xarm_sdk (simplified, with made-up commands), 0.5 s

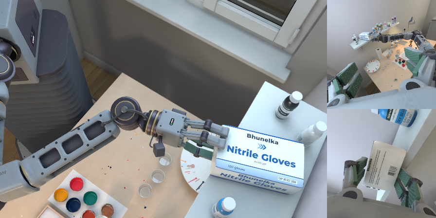R 642 -567 594, 90 -43 1, 1 0 -100, 80. L 344 22 803, 24 -87 -44, -96 -29 4, 112. Camera 453 -804 1264, 9 45 -89, 99 -11 5
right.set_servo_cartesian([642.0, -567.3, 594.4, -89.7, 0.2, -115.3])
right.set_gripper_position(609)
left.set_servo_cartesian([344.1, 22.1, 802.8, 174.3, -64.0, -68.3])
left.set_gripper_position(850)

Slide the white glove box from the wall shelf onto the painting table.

right.set_servo_cartesian([642.0, -567.5, 593.8, -89.6, 0.6, -115.3])
right.set_gripper_position(524)
left.set_servo_cartesian([344.5, 21.7, 802.7, 174.4, -64.1, -68.4])
